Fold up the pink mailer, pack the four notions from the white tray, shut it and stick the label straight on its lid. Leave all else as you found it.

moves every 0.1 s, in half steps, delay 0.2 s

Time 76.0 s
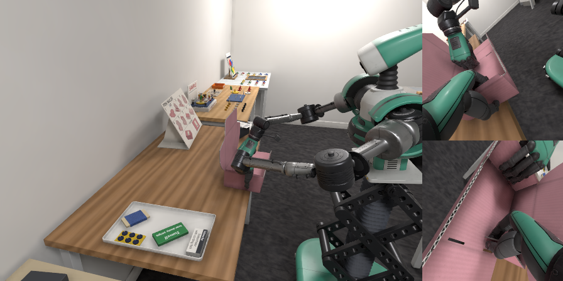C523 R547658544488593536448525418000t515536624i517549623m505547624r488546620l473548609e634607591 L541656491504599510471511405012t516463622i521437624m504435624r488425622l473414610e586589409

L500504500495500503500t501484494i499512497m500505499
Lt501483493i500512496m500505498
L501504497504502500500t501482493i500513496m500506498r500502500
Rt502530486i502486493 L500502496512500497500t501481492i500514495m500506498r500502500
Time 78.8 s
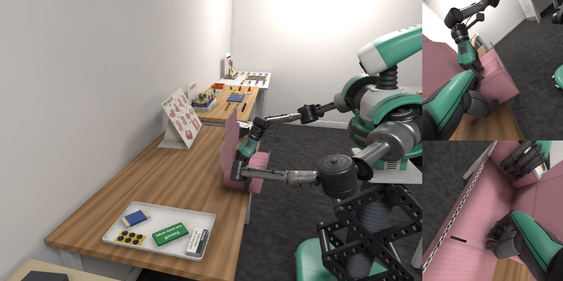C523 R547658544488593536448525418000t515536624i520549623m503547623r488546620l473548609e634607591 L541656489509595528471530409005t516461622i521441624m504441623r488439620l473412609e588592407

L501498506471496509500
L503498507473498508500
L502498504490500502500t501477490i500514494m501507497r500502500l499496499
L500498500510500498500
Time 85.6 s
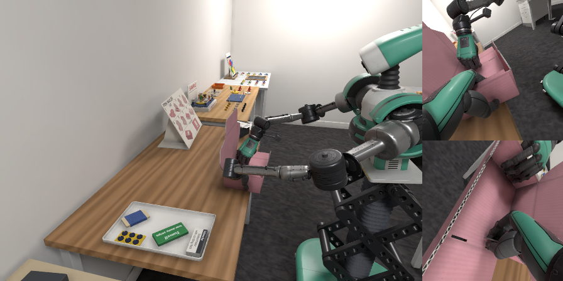C523 R548658545488593536448525418000t514536624i520548623m504547623r488546620l473548609e634607591 L540656490522596518474523406004t517461622i521442624m504441624r488440621l473415609e584593416

Lt500487496i499507498
L503538501r500501500
Li500506498m500502500
Ll499502500
Lt500485495i500507498
L503528496502496486500t501475489i499512495m500505498r500503499l499503501
L501514493508498485500t502472487i499514494m500506497l499504501
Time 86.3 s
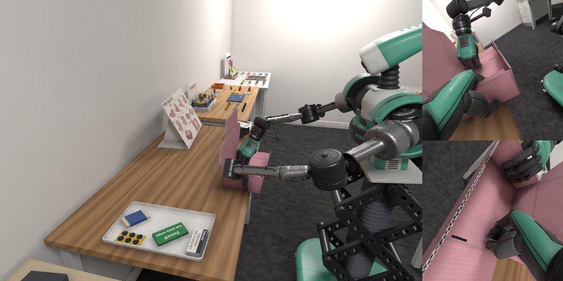C523 R548658545488593536448525418000t514536624i520548623m504547623r488546620l473548609e634607591 L540657490522596518473523406005t517462623i521442624m504441624r488441621l474416609e584593417

Ri499487493m501490494r500501501 L500502491512498483500
L499490489515496484500r501503499l499503501
L499488489514494487500t503471486l499503501
Rt502529487r500499499 Lm501504498
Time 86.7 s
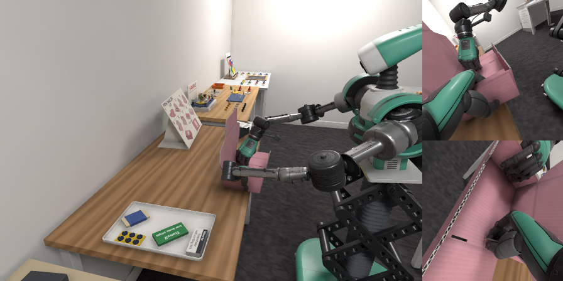C523 R547658545488593535448525418000t514536624i521548623m504547623r488547620l473548609e634607591 L540656490526594522473529408004t516462623i521443624m504443624r487442621l473416609e585594417

Lr500501500l500502500
hold
hold
L500500500505496496500
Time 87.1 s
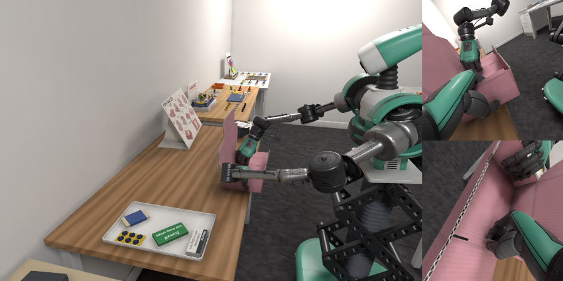C523 R547658544488593535449524418000t514535624i521548622m504548624r488548620l473548609e634607591 L540655488528593524474532409005t517463623i522443624m504443624r488443621l473416609e585594416

L500506500499496498500r500502499l500503501
L501512502493496499500
Ri498489494m501488493 L500518504489496501500
L500522504489496501500l500501500
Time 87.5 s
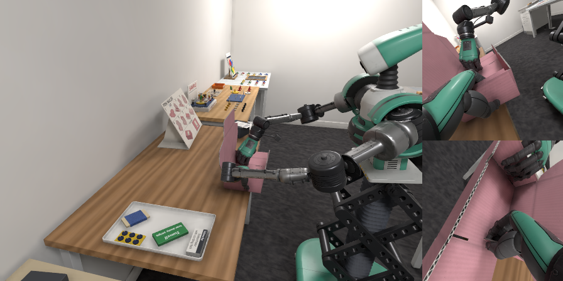C523 R547658544488593535449524418000t514535624i521548622m504548624r488548620l473548609e634607591 L540655488527594522474529408004t517462623i522443624m504443624r488442621l473417609e585594416

L501526502
R500504500i495490495m500490494 L501528502
L501532502m500505498l499502500
L503534501
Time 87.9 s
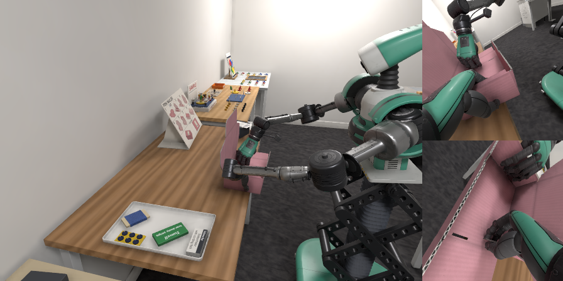C523 R548658544487593536448524418000t515535624i525547622m505547623r488547620l473548609e634607591 L540656488524596517474523406004t517461623i522443624m504442624r488442621l474417609e585593416

L503536501
Ll499503501
Rt503530487i496488494m501489493 L503536501
hold
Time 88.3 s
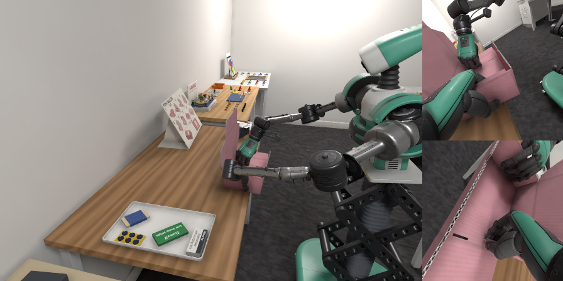C523 R548658544487593536448525418000t515535624i523547623m504547623r488547620l473548609e634607591 L540656488523596518474524406004t518461623i522443624m504442624r488442621l473418609e585594416

hold
hold
L503538501
L503540501
L503542501
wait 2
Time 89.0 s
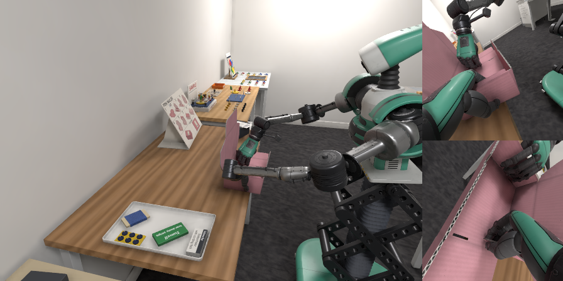C523 R548658544487593536448524418000t515535624i523547623m504547623r488547620l473548609e634607591 L540657488523596518473524407004t518461623i522443624m504442624r488442621l473418609e585594416

hold
Ri497488493
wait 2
Rt504530487i500489495
Lt501474487i498513495l500501500
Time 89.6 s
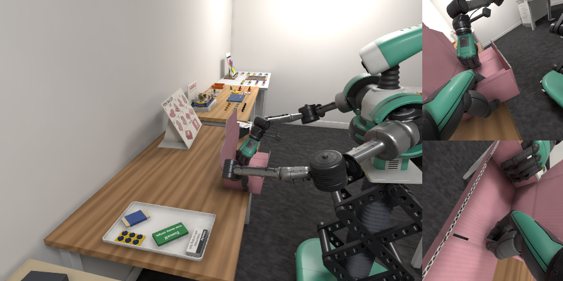C523 R548658544488593535448524418000t514535624i519547622m504547623r488547620l473548609e634607591 L540657488523596518473524407004t518461623i522443624m504442624r488442621l473418609e585594416

Lt500478490i498511496m500503499
Ri496487493 Lt500480492i499509497r500502499
L503542501t500482493i499508497m500502499
Lt499484494
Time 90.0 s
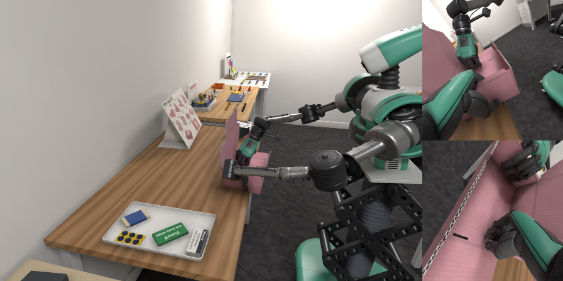C523 R548658544487593536448524418000t515535624i524547623m504547623r488547620l473548609e634607591 L540657488523596518473524407004t518461623i521443624m504442624r488442621l473418609e585594416

Lt499485494i499507497m500502499r500501500
Lt499485495i500507498
Lt499486496i500506498
L503542501497496488500m500501500
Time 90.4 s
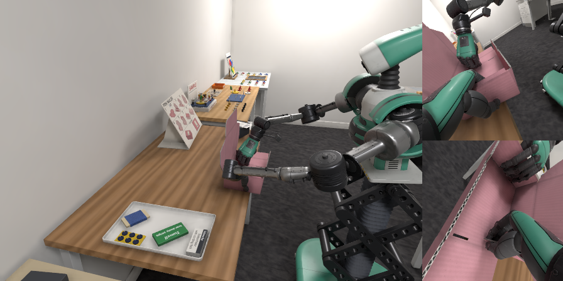C523 R548658544487593536448524418000t514535624i521547623m504547623r488547620l473548609e634607591 L540657489522596518473524407005t518461622i521442624m504442624r488441621l473418609e585594416

hold
Lt498486495
L504540500
hold
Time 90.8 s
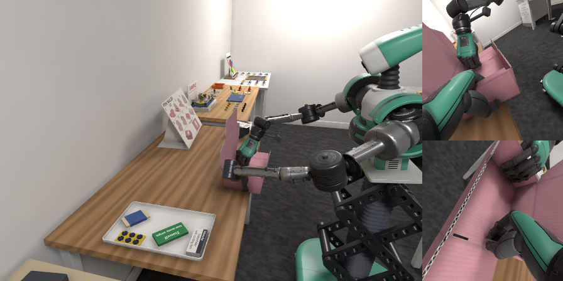C523 R548658544488593536448525418000t514535624i521547623m504547623r488547620l473548609e634607591 L539657489522596518473523407005t519462623i521443624m504442624r488441621l473418609e585594417

hold
L503526496502496486500t499483493i499507497m500502499r500502499
L503514492510496484500t500473488i499513495m500505498r500503499l499503501
L500502491515496484500t501472486i499514494
L498492487515496484500t501471486m500505498
L499492489511494486500l500503500
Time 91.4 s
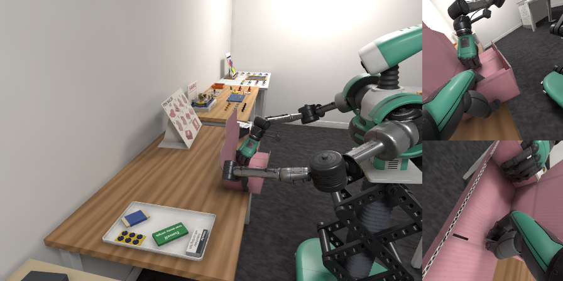C523 R548658544488593535448524418000t514535624i521547623m504547623r488547620l473548609e634607591 L540657489524595520473527407005t518462623i521443624m504442624r488442621l473417609e585595416

Rt505530486i499488493m501488492 L498494492508494489500
Lt502470485m500503498
L499498498508494494500l500503501
Rt506530487i500490495m501488493
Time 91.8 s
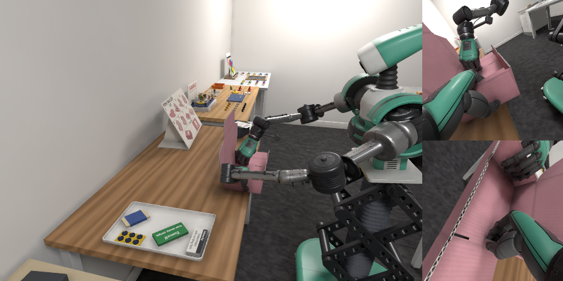C523 R547657544487593535449524418000t514535624i520547622m504548623r488548621l473548609e634607591 L540655487528593524474531409005t518463623i521443624m504443624r488443621l473418609e585595417

hold
hold
L499502498505494496500
Rm502486492 L499508498499494498500
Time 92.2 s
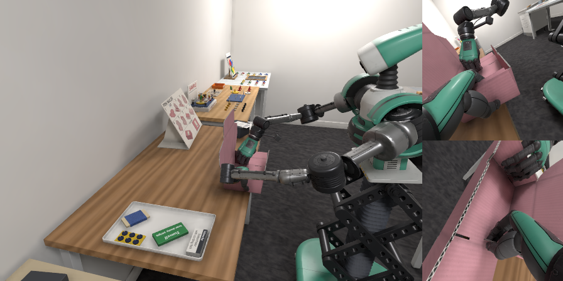C523 R547657544487593535449524417000t513535624i519547622m504549623r488548621l473548609e634607591 L540655487529593524474531409005t518463623i521444624m504443624r488443621l473418609e585595417

L500514500496494500500l501502500
L501518502491494500500
L501522502490494498500
L501526502
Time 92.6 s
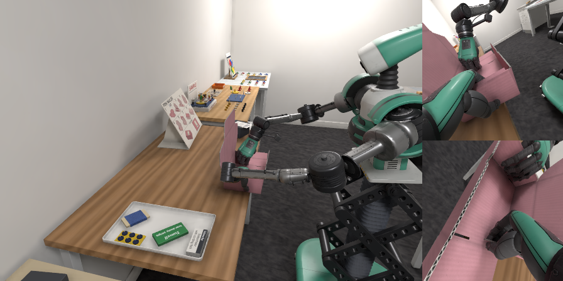C523 R547658544487593535449524417000t514535624i519547622m504548623r488548621l473548609e634607591 L540656487527594521473528408004t518462623i521443624m504443624r488443621l473418609e585595416

L500530500497496495500
L500532500m501505498r500503499l499502500
L502534499
L502536499
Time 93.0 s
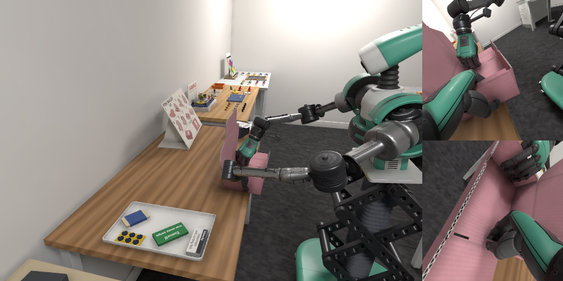C523 R548658544487593535449524418000t514535624i519547623m504548623r488548620l473548609e634607591 L540657487524596517474523406004t518461623i521443624m504442623r487442621l474418609e585594416

L502538499t501472486l499504501
hold
hold
hold
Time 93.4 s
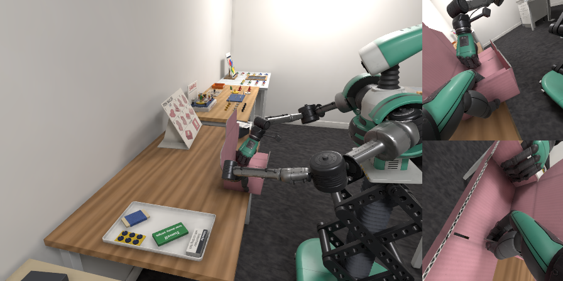C523 R548658544487593535449524418000t514535624i519547623m504548623r488548620l473548609e634607591 L540657488523596518473524407004t518461623i521443624m505442623r487442621l473420609e585594416

hold
L502540499
hold
hold
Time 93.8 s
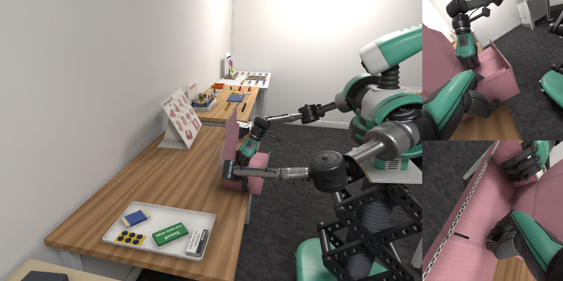C523 R548658544487593535449524418000t514535624i519547623m504548623r488548620l473548609e634607591 L540657488523596517473523407004t519461623i521443624m505442623r487442621l472421609e585594417

L503542501
hold
hold
Lt500474488i499512495m500504498l500501500
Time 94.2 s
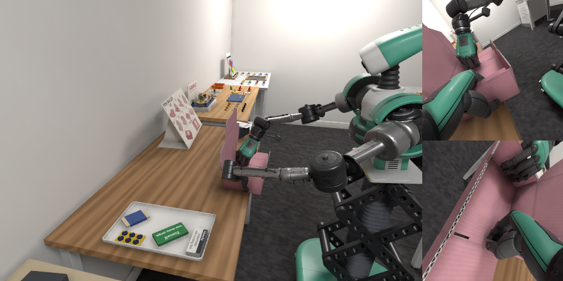C523 R548658544487593535449524418000t514535624i519547623m504548623r488548620l473548609e634607591 L540657488523596517473523407004t519461623i521443624m505442623r487442621l472421609e585595417

Lt500478491i499510496m500503499r501502499
Lt499480492i499509497
Lt499482493i500508497m500502499
Lt499483494m500502500r500501500
Lt498484495i500507498
Lt498485495m500501500
Li499506498
Lt498486495
hold
